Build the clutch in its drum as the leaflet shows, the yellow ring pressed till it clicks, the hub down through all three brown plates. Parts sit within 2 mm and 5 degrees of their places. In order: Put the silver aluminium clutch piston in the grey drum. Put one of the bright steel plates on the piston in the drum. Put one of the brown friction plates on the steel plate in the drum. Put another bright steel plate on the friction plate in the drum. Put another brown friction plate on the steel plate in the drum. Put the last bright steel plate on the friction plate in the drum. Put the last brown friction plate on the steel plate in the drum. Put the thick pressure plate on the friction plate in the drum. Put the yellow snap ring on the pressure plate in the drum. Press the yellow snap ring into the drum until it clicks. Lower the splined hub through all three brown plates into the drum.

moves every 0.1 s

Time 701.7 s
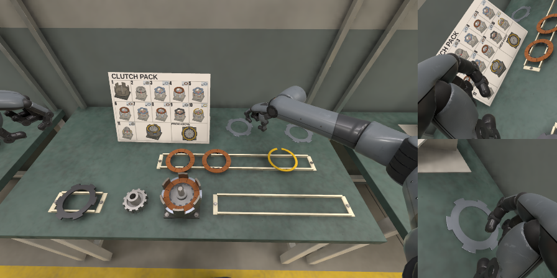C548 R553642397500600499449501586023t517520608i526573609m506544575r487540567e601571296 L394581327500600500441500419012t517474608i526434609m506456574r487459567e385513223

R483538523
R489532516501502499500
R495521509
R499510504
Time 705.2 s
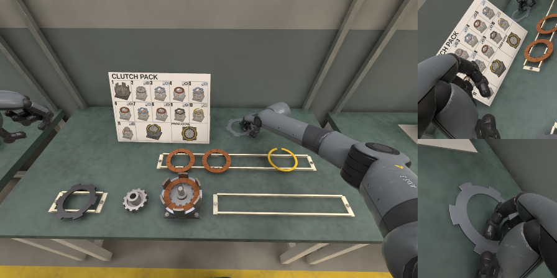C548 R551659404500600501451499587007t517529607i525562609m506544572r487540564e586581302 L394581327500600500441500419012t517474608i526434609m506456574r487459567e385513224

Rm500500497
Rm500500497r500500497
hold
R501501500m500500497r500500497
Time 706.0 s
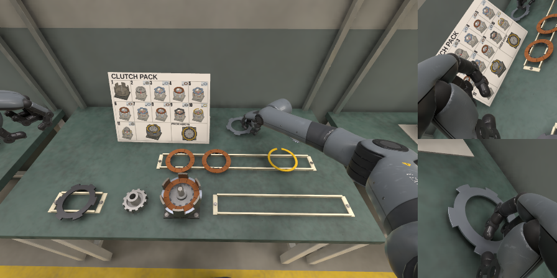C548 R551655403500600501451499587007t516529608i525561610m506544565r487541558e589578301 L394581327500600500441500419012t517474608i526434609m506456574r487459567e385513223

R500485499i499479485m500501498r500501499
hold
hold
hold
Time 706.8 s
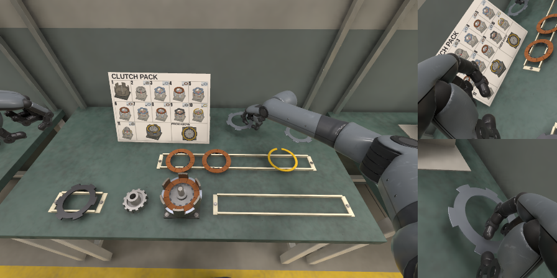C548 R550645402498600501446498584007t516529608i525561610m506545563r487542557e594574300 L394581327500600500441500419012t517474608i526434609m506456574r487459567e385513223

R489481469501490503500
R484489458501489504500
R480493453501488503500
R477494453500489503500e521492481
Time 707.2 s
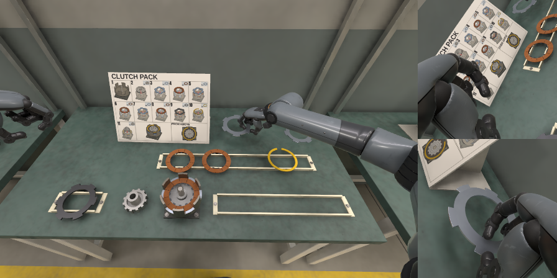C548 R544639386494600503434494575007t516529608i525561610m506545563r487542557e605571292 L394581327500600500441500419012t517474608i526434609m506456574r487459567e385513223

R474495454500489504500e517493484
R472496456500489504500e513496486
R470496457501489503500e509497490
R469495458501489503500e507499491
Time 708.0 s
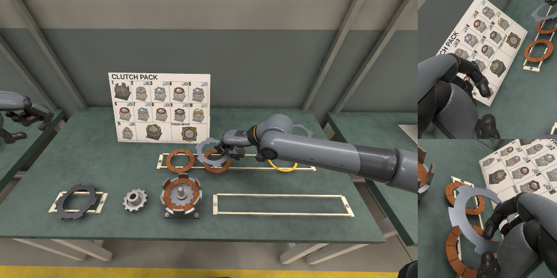C548 R518636350485599502414486549007t516529608i525561610m506545563r487542557e613571283 L394581327500600500441500419012t517474608i526434609m506456574r487459567e385514223

R468495458501489503500
R469495458501489503500
R469495459500489504500
R471495462500490504500
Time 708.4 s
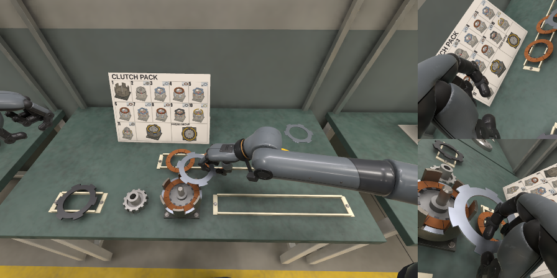C548 R504634332481598501408481535007t516529608i525561610m506545563r487542557e612574282 L394581327500600500441500419012t517474608i526434609m506456574r487459567e385514223

R474496466501491503500
R478497471501492502500
R484503480500495502500
R492508489500497501500
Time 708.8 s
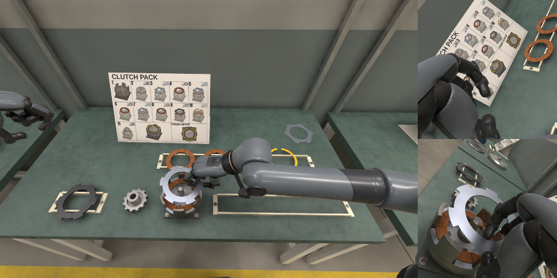C548 R494634320478597500405478524007t516529608i525561610m506545563r487542557e610579283 L394581327500600500441500419012t517474608i526434609m506456574r487459567e385513223

R497507495
hold
R500500500t506521489i498479484r500501499
hold
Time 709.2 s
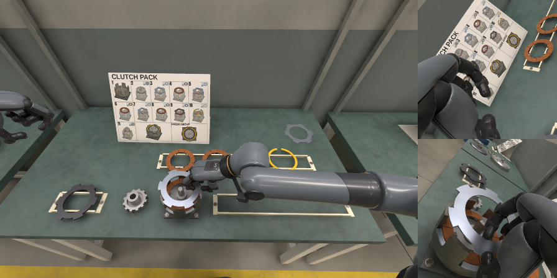C548 R493635318477597499405478523007t516529608i525561610m506545563r487542557e609581282 L394581327500600500441500419012t517474608i526434609m506456574r487459567e385513223

R500500500
R499504501
R499508501
R499510501
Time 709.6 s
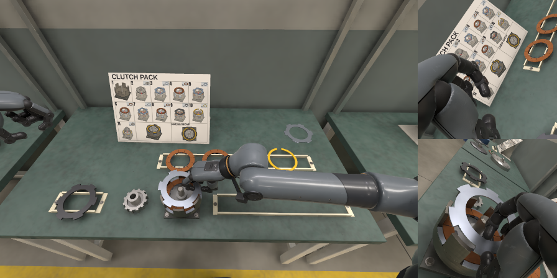C548 R493637319478597499405478523007t516529608i525561610m506545563r486543556e609582283 L394581327500600500441500419012t517474608i526434609m506456574r487459567e385513223

R500510501
R501511500
R501511500
R500510499
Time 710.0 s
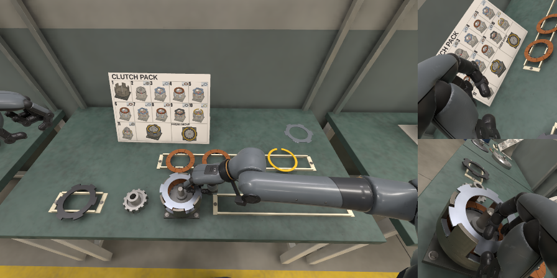C548 R493642319477597499405478523008t516529608i525561610m506545563r486543556e608584282 L394581327500600500441500419012t517474608i526434609m506456574r487459567e385513223

R500507500
R500504500500501501500
Rt505516492i499483488
R500500500500500500500t502506498i500494497
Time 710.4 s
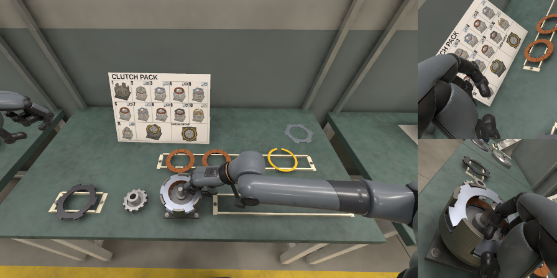C548 R493645319477597499405478523007t516529608i525561610m506545563r486543556e608585281 L394582327500600500441500419012t517474608i526434609m506456574r487459567e385513223

Rt500499500i500501500
Rt500498500
Rt500497500i500502500
Rt500496500i501506500m500499502r500499502
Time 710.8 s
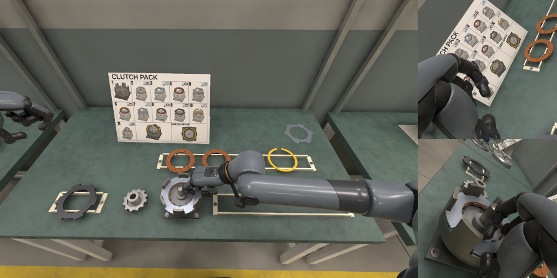C548 R493644319477597499405478523009t516528608i525562610m506545563r486543556e607585281 L394581327500600500441500419012t517474608i526434609m506456574r487459567e385513223

Rm500499505r500499505
Rt501499500i501504499m500500506r500499505
Rm500500506r500499505
Ri500501499m500500506r500499504
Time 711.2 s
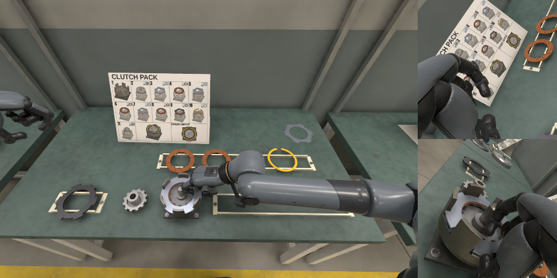C548 R493644319477597499405478523014t517526608i526567609m506544568r487542561e607585281 L394581327500600500441500419012t517474608i526434609m506456574r487459567e385513223

Rm500499505r500499503
R500501500m500500504
Rm500500504
R500500500m500501504
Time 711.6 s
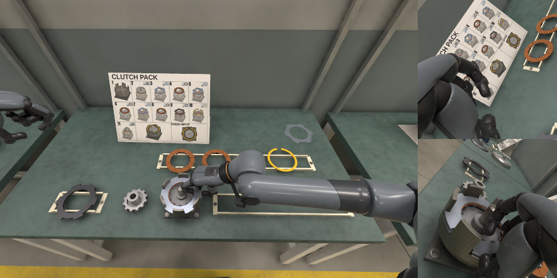C548 R493644319477597500405478523013t517526608i526567609m506543571r487541564e608585282 L394581327500600500441500419012t517474608i526434609m506456574r487459567e385514224

R501491500
R503481501t500497500i500503500m500501504r500500501
R508473504500503500500t500494500i501506500m500500501r500500502
R515471507499507499500t500494500e514479496
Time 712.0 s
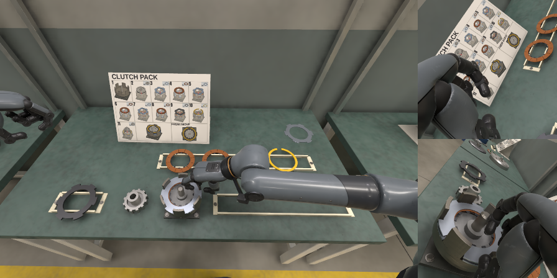C548 R495637320477597500406478525017t517523608i526570609m506544576r487541565e610581281 L394582327500600500441500419012t517474608i526434609m506456574r487459567e385513223

R524480513498512499500m500500499
R531492519498516499500
R535499522498518499500
R536499523498519498500r500500501
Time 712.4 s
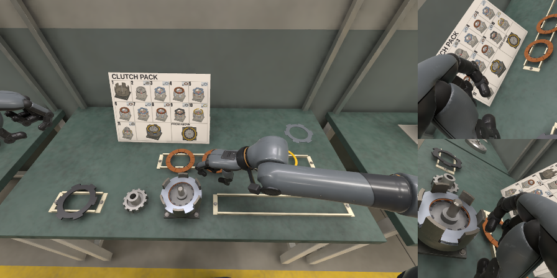C548 R507631327479598502413480545023t517519608i526573609m506544575r487541566e617575275 L394581327500600500441500419012t517474608i526434609m506456574r487459567e385513223

R536499523498519498500
R535499523498518499500
R535499523498519499500
R535498523498519498500
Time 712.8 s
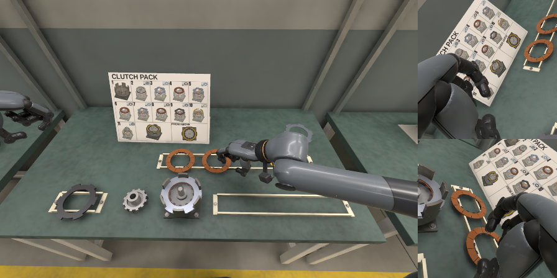C548 R522630337481598504429483568023t517519608i526573609m506544575r487541567e621572267 L394581327500600500441500419012t517474608i526434609m506456574r487459567e385513223

R535498523498518498500
R535499523498518498500
R535499523498519498500
R535498523498519498500
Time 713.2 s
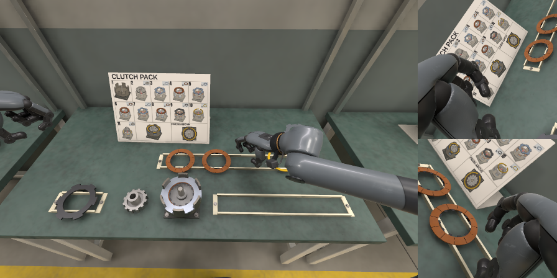C548 R538629347485599506450488586023t517519608i526573609m506544575r487541567e623570263 L394581327500600500441500419012t517474608i526434609m506456574r487459567e385513223

R536498522498519498500
R535499522498518498500e501495500
R535499523498518499500
R535498524498518499500
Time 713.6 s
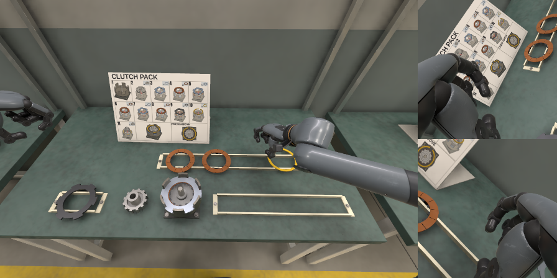C548 R553629357489599506475491597023t517519608i526573609m506544575r487541567e624568263 L394581327500600500441500419012t517474608i526434609m506456574r487459567e385513223

R535498523498519498500
R535498523498519498500
R535498523498519498500
R535498523498518498500
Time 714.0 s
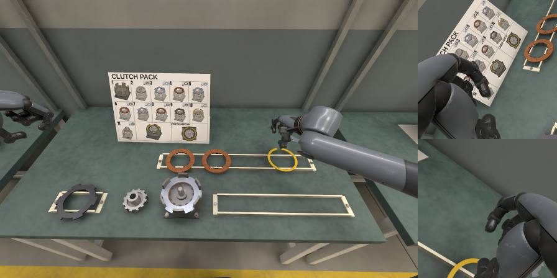C548 R569628367492600505504495600023t517519608i526573609m506544575r487541567e623569265 L394581327500600500441500419012t517474608i526434609m506456574r487459567e385513223

R534499522498518498500
R535498523498519498500
R535498523498519498500
R535498523498518498500
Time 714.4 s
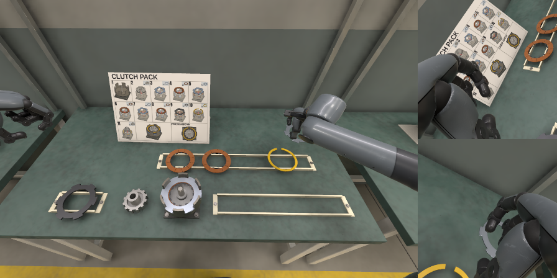C548 R585627376496600504531498595023t517519608i526573609m506544575r487541567e620572270 L394581327500600500441500419012t517474608i526434609m506456574r487459567e385513223

R535499523498518498500
R534499523498518498500e489503519
R531499521499517498500
R527498518499514498500
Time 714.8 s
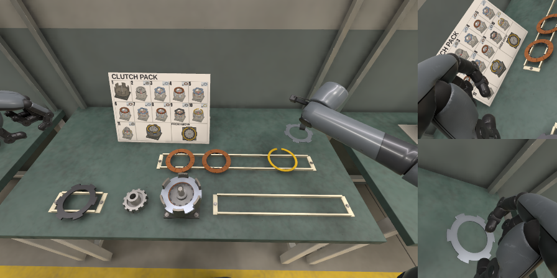C548 R599626386498600501555500583023t517519608i526573609m506544575r487541567e616574277 L394581327500600500441500419012t517474608i526434609m506456574r487459567e385513223

R521499513499511498500
R514499509499508499500
R507499505500504499500
hold
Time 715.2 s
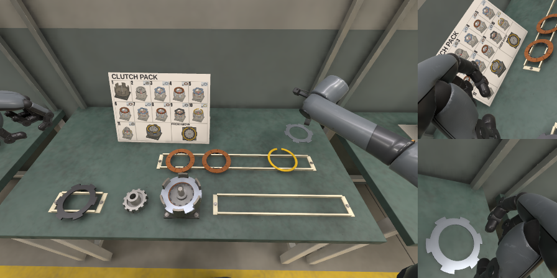C548 R606626390500600500565500576023t517519608i526573609m506544575r487541567e612575282 L394581327500600500441500419012t517474608i526434609m506456574r487459567e385513223

hold
hold
L507506503500502500500t500503500i500497500
L514514508500504500500t500508500i501493500
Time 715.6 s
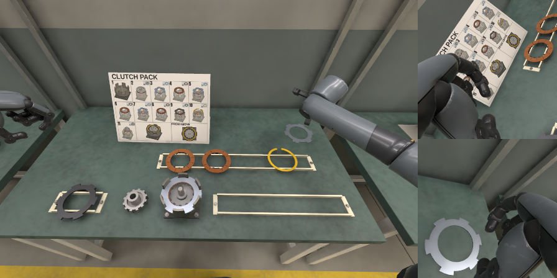C548 R606626390500600500565500576023t517519608i526573609m506544575r487541567e612575282 L395582328500600500440500420013t517474608i526433609m506456574r487459567e385514224

L522523512500506500500t500507500
L529529515500508500500
L533533518500510500500
L535535519501511500500
